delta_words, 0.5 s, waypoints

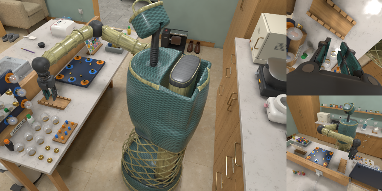R -546 873 876, -6 100 0, 100 6 1, 30. Base. Camera 1015, 2 70 71, 100 -2 0

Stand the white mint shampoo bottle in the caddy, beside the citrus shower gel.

R left 111 down 15 near 110 ccw 3 tipleft 1 B500500500
